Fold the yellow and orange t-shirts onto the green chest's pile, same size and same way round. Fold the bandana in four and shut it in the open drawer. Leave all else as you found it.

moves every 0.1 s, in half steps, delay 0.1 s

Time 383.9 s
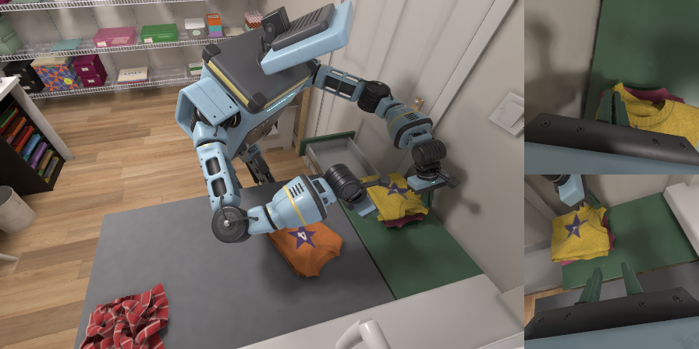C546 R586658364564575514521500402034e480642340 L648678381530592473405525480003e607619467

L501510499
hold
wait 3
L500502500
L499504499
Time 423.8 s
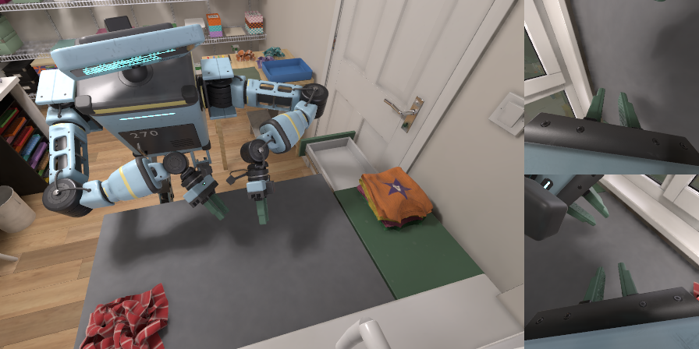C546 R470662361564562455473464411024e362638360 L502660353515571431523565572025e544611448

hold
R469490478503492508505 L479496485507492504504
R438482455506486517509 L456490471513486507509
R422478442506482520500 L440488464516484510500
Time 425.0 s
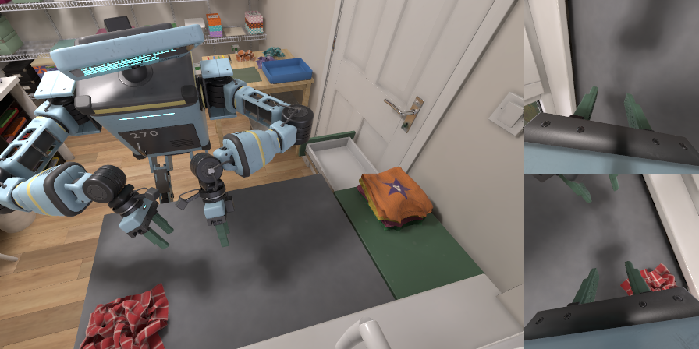C546 R431655335548585481512472405052e330620352 L473656336518589458488544589052e525608407

R416504448506492523504 L428504465516492510505
R416504445504498524500 L428502465514496511500
R415504447503502525505 L425502465513500513504
R413506448503504525500 L423502466513502513500e433500456
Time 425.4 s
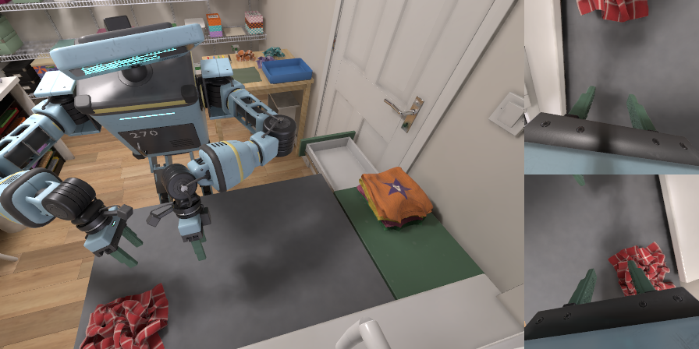C546 R413655323534593486520478405061e322615353 L457656328513595470480532593061e511608394

R413506448502504524504 L422502465514504511505e426498458
R413508448502504524500 L419504465513504510500e425502462
R412508450503506525504e486480503 L416506465513502513504e419506465
R412512452503506525500 L418508466513502513500e414508468
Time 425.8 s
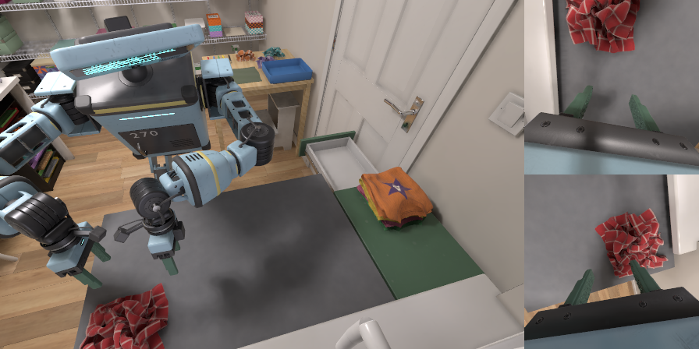C546 R394657312516598487521484404069e317612354 L440658321504598480480520596070e496608385

R419508454502504524500 L422504468511502511500e411506474
R449510472501502516500 L452506480507502507500e446504486
R483504489 L484502493
hold
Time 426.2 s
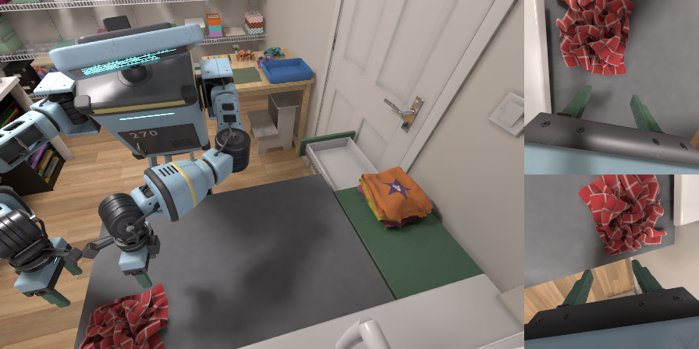C546 R381659304503599489521488403069e316609354 L427659315497599488480512597070e479610380

L503498500
hold
hold
L499500499
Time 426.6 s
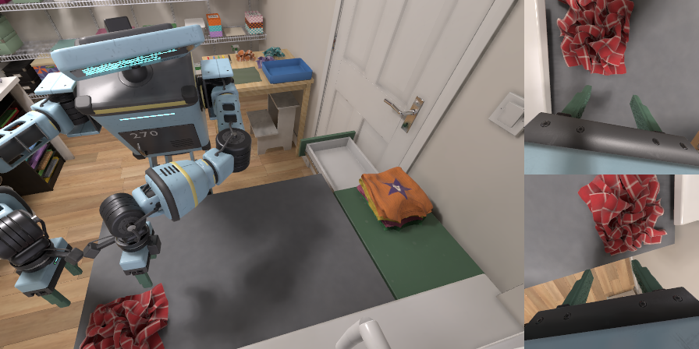C546 R381658304503599488521488403069e316609354 L427659315497599487480512597070e479610380

hold
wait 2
R480500503 L492520506503488497493
R462500507 L483540511503476494485
R456500507 L476554513503472494500
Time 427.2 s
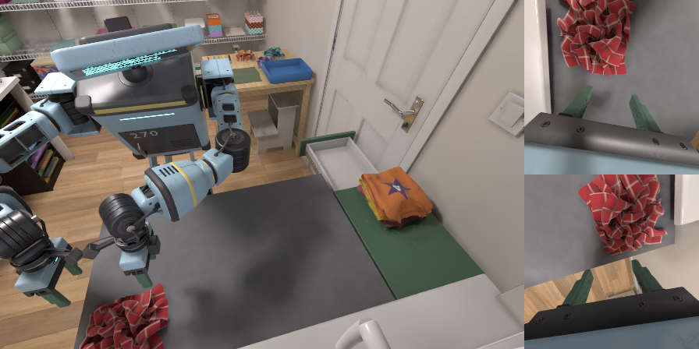C546 R378658305502599488521488403069e312610355 L426661316499599488474511596056e477612379

R462500507 L477554511503472494495
R470500510 L482558510503472497500
R477500511 L480562509501474499496
R482502510 L480564506501478499500
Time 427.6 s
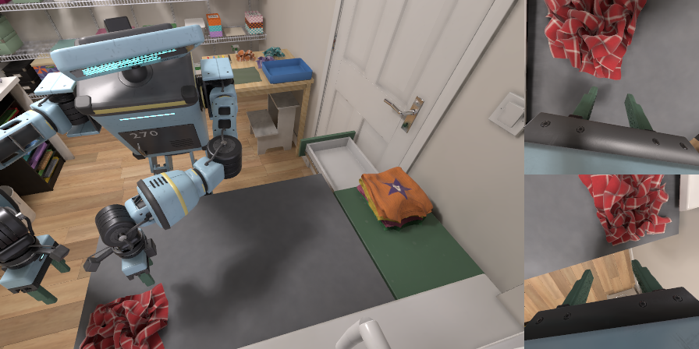C546 R371658307503599488521488403069e306610358 L421673318505599490455511589046e471618379

R483502509 L480564503501480499496
R487504507 L482568502500480500500e470532504
R492504506 L486564500501484501500e473526504
R494502503 L492538500501490501500
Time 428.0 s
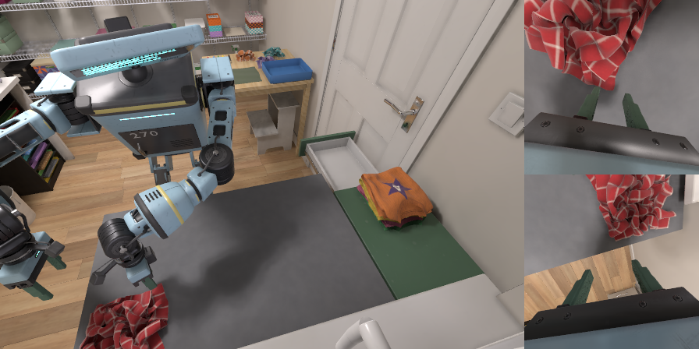C546 R368659308503599488521488403069e303610359 L418686319507599492443510582042e466624379

L497514500
hold
hold
hold
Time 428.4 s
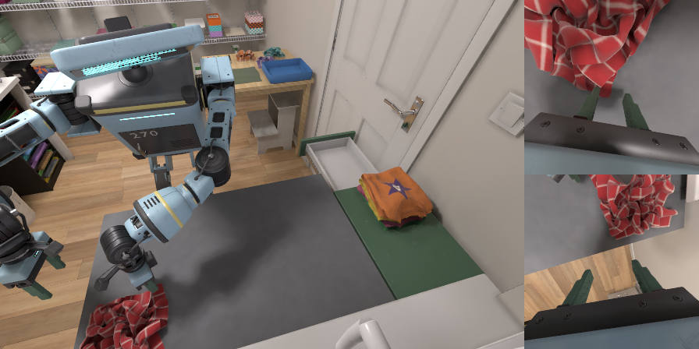C546 R367659309503599489521488403069e302610359 L417691319506600493440510579042e464626380

hold
L500498500
L501498501
hold
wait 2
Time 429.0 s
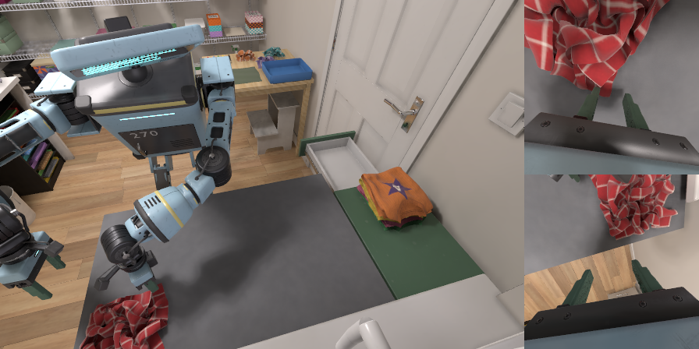C546 R367659309503599489521488403069e302610359 L417691319506600493440510579042e464626380

L503524497
L506542497
L504534499
L501510499
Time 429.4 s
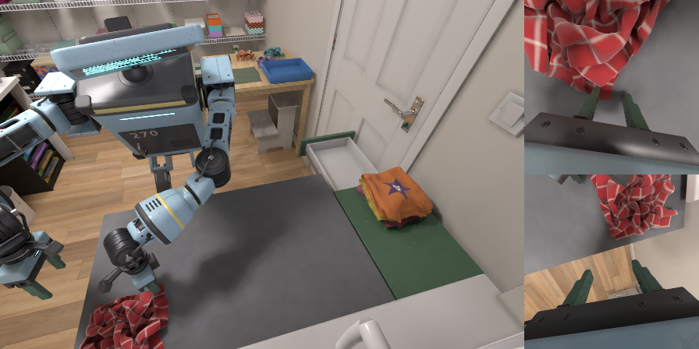C546 R367659309503599489521488403069e302610359 L417696319506600493440509579042e463628380

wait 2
L501502501
L500504500
L501506499
hold
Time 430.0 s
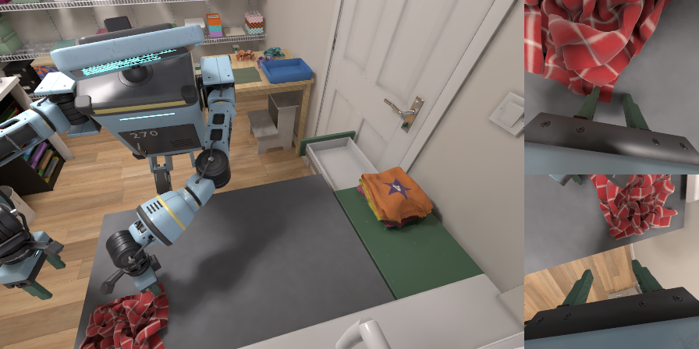C546 R367659309503599488521488403069e302610359 L417697319506600493440510579042e463629380

hold
hold
L501504499499500499494
L503504497
L506504494499500499493
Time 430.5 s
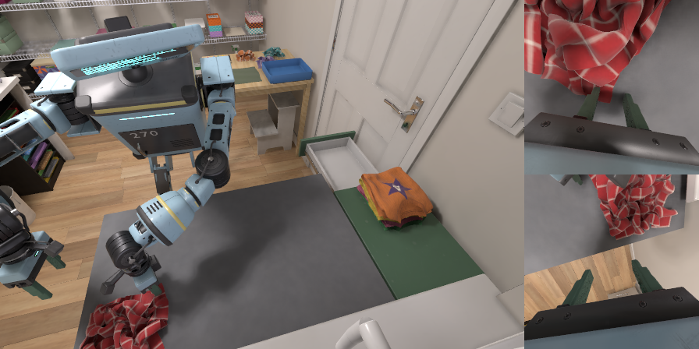C546 R367659309503599488521488403069e302610359 L417697319506600493440509579037e463629380

L507504493
L506504494499500499493
L506502494
L504502493499500499494
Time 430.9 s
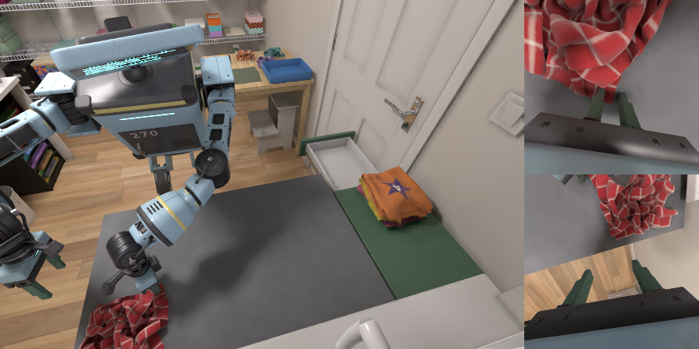C546 R367659309503599488521488403069e302610359 L418697318506600493440509580024e463629380

L506502491
L504502493499500501493
L506502494
L504502496500500500495
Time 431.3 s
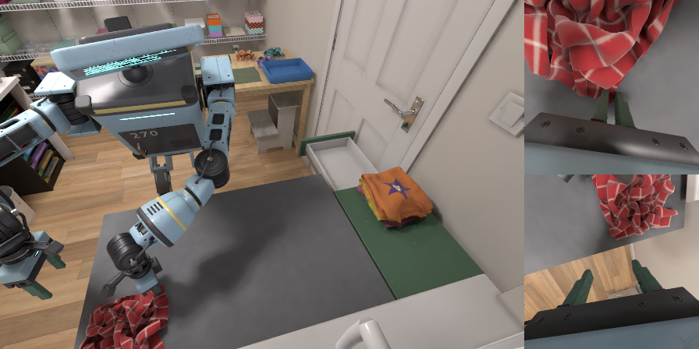C546 R367659309503599488521488403069e302610359 L419697317506600492440510580012e462629380

L503502494
L501504496500500500495
L501504496
L503504497
